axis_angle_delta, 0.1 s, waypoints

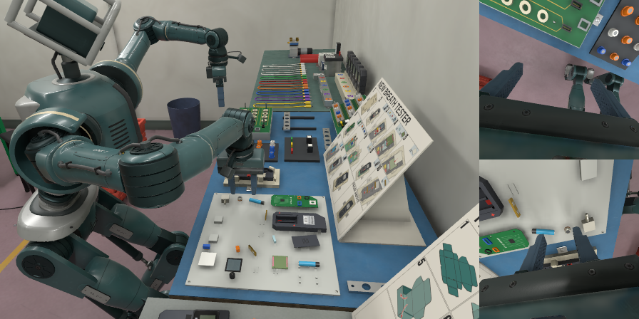R 434 -122 54, 4 19 -98, -98 18 0, 43. L 388 343 146, 0 0 -100, 0 -100 0, 110. Base. Camera 404 -881 567, 3 87 -49, 100 -6 -5

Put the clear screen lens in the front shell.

right position: -1.1 -6.1 -0.1; rotation: -0.86 0.50 0.10 0.7
left position: -0.1 -0.1 -0.1
base: -0.1 0.0 0.0
